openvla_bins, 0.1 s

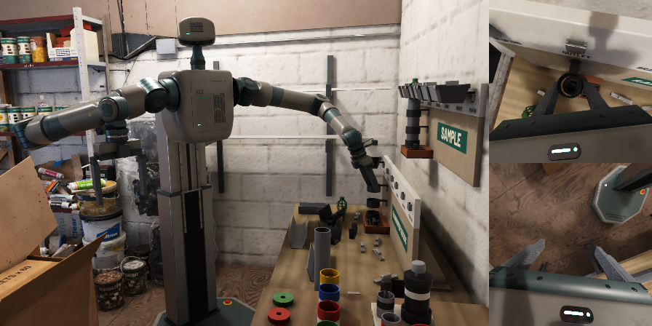R -366 99 1170, 3 98 18, 74 -15 65, 128. L 596 113 1797, 44 87 22, 14 17 -98, 58. Base. Camera 640, -3 -98 -18

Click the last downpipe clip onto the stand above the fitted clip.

128 128 128 128 128 128 255 127 124 127 128 128 128 100 128 128 128
